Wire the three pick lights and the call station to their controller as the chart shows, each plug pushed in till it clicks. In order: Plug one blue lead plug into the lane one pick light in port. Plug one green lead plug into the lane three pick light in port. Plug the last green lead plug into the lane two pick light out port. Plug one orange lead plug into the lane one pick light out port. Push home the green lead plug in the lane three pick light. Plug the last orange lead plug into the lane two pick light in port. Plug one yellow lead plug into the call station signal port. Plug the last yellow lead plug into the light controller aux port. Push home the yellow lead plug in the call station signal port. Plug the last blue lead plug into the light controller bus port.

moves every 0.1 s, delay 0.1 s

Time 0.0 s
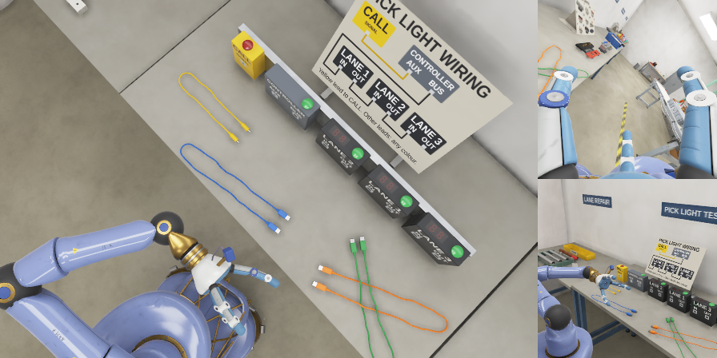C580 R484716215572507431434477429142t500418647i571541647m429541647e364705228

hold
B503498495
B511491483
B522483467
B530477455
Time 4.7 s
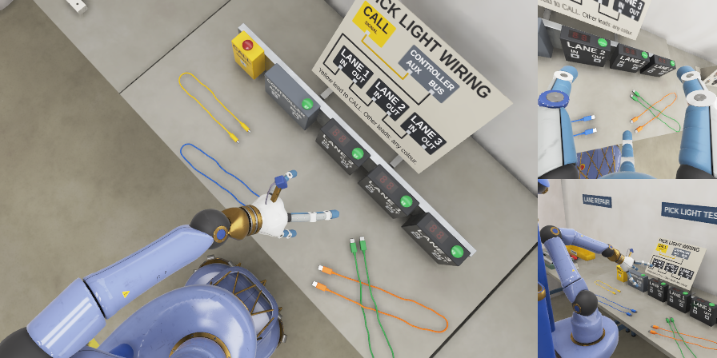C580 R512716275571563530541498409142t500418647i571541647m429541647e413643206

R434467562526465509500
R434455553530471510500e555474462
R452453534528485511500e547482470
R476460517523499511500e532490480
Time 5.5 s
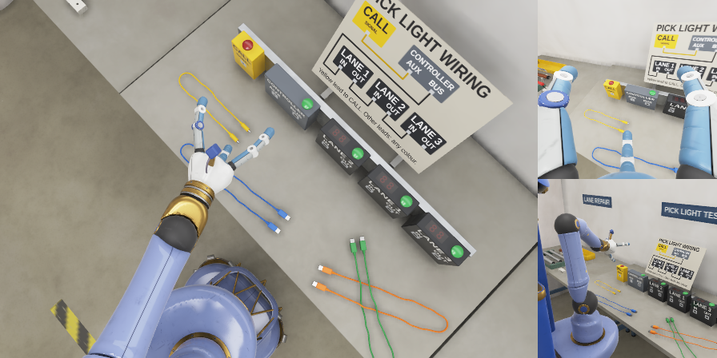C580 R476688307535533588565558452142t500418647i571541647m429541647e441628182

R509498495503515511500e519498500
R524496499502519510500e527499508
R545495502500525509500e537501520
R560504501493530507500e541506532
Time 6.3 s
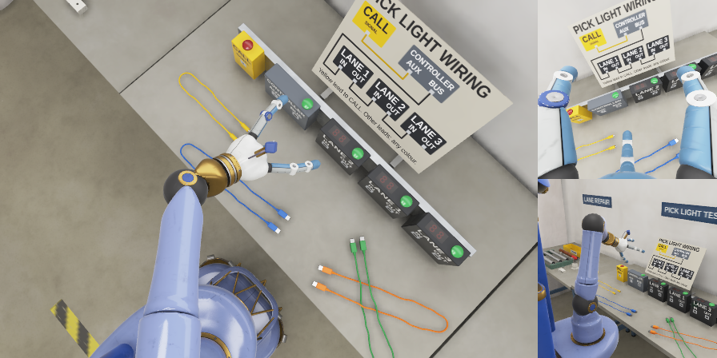C580 R505695303571554545507559419142t500418647i571541647m429541647e464631199

R502545478468517507500e503522548
R491539479469514507500e496523544
R484532480471511507500e492523540
R480526482473508507500e489522534
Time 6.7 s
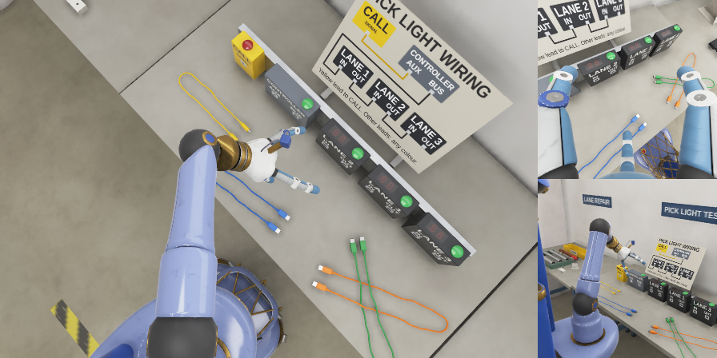C580 R507715292571571497480516403142t500418647i571541647m429541647e466640219

R479519485477507507500e487520529
R478514488480505506500e486519525
R480510491483504505500e487516520
R483507493487503504500e489513516
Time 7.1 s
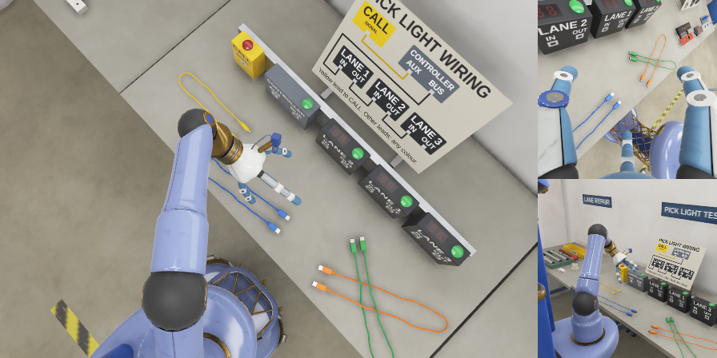C580 R498724284562570465472479406142t500418647i571541647m429541647e460648231

R487505495491502503500e492510511
R492503496494501502500e495507506
R496501498
hold
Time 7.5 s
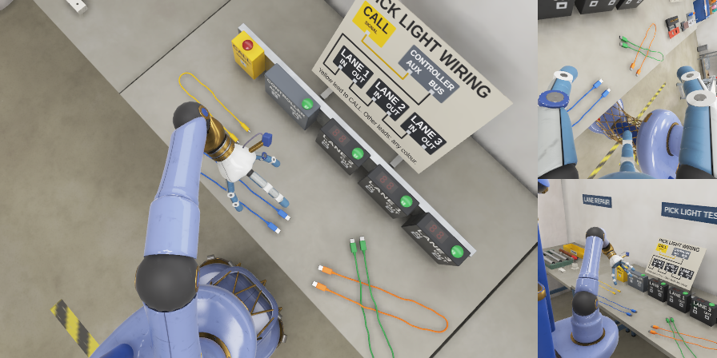C580 R492727282557567453471464412142t500418647i571541647m429541647e457653236

hold
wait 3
R501500499
hold
hold
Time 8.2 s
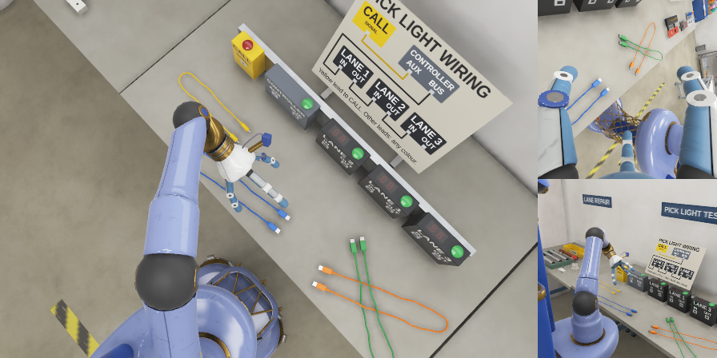C580 R492727281557567453470463412142t500418647i571541647m429541647e457653236

hold
R501506500t500506500i495497500m505497500
R501514500t500511500i490494500m510495500
R501522499t500511500i490494500m510494500
R502527498t500509500i491495500m509495500
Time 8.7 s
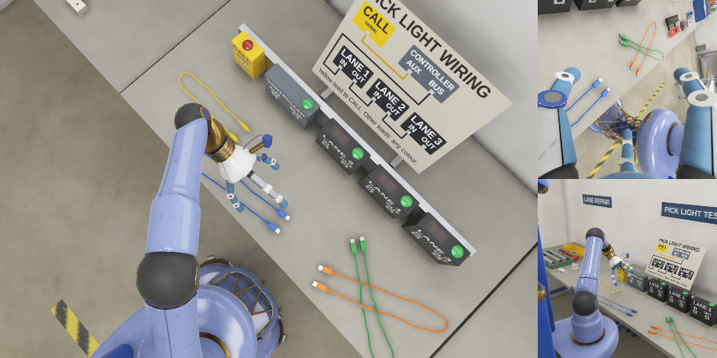C580 R492730281557567453470463412135t500424647i565538647m435538647e457654237

R502530498t500506500i491495500m509494500
R502531499t500505500i491495500m509495500
R502531498t500505500i491495500m509495500
R502531497t500507500i491495500m509495500
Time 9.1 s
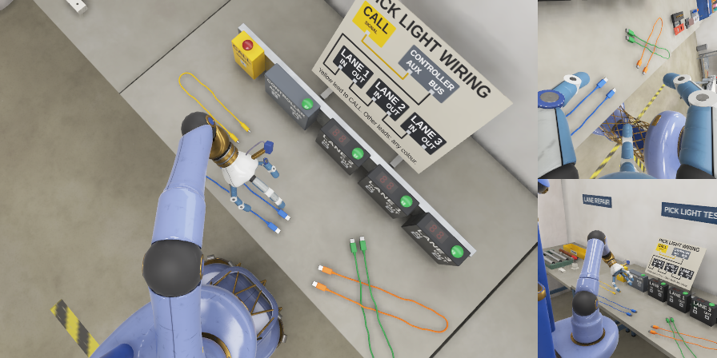C580 R493742281557567452470463412110t500435647i553531647m447531647e458658241

R503532497t500508500i490494500m509494500
R503531498t500508500i490494500m510494500
R503531498t500508500i490494500m510494500
R503530497t500508500i490494500m510494500
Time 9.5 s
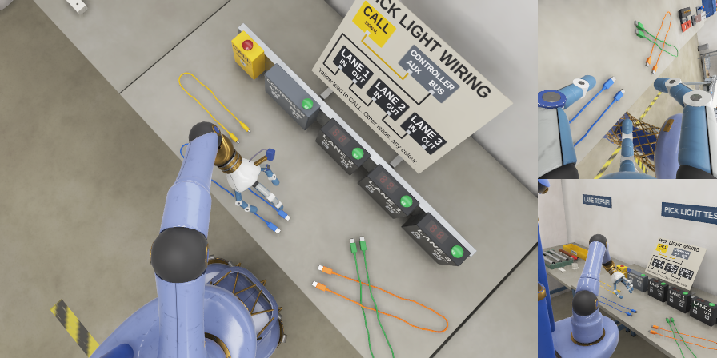C580 R494756280557567452470463412086t500444647i542524647m458524647e459664245

R504525497t500508500i489494500m511494500
R503519497500500501500t500510500i489494500m511494500
R502512498t500512500i489494500m511494500
R501507499t500512500i490494500m510494500e497503502
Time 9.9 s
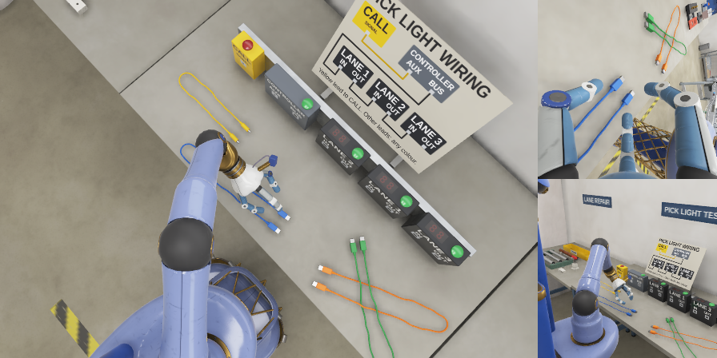C580 R495767279557567452470462412060t500455647i529517647m470517647e460670249

Rt500513499i495497499m506497499
R500501499t500513499i496498499m504498499
Rt500503499i495497498m505497498
Rt500508497i486492494m514492494
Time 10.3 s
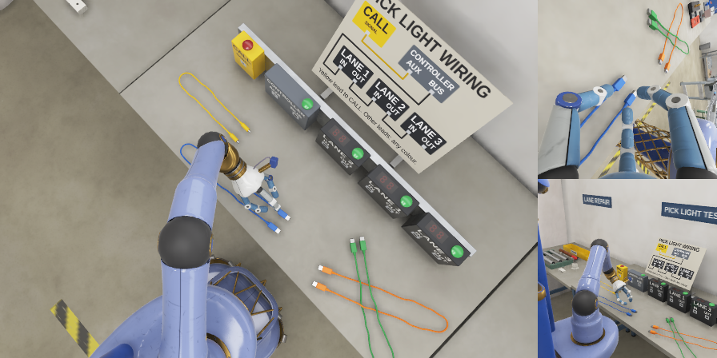C580 R495769278557567452470462412037t500469647i521512647m479512647e459671249

Rt500504500i500500501m500500501
R500499500t500502501i504502502m496502502
Rt500501502
hold
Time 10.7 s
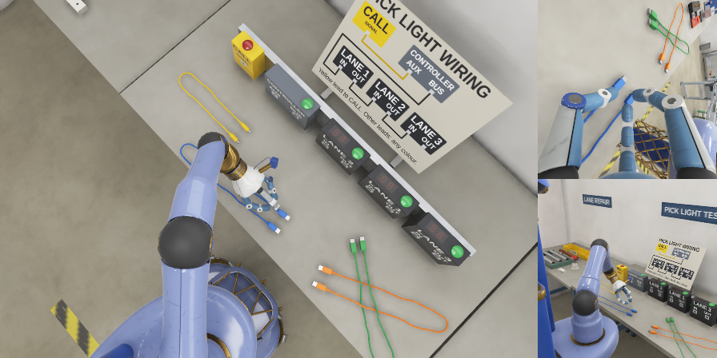C580 R496769278557567452470462412022t500477645i515509645m485509645e459671249

hold
hold
hold
R503504497
R507508494500499500500
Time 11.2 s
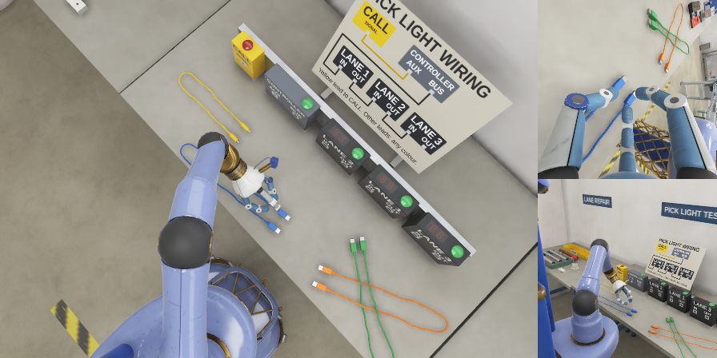C580 R496769278557567452470463412028t500478647i519511646m481511646e459671249

R511515491500498500500
R513520490500497500500
R511522491
R507519493
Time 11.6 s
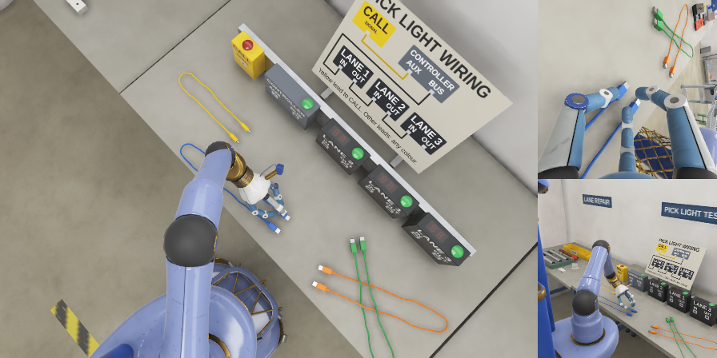C580 R501777275558567454473462411028t500478647i519511646m481511646e461673250

R504513496
R502507499
R501504500
R500504499t500502500i498499500m502499500
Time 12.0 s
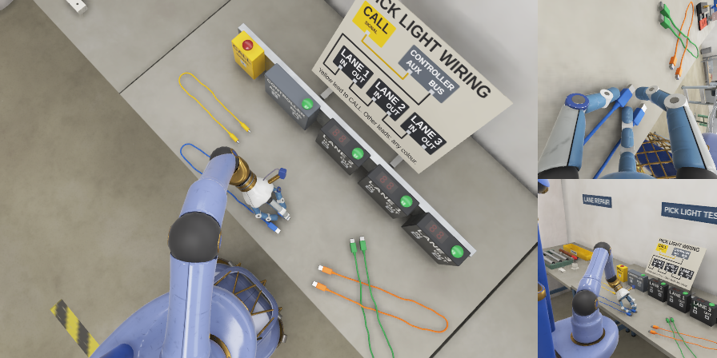C580 R502781273558567454473463411027t500479646i519511646m481511646e462676252

R500504499t500503501i496498500m504498500
R500504499t500503501
Rt500502501i496498500m503497500
Rt500498501i498499500m499499500
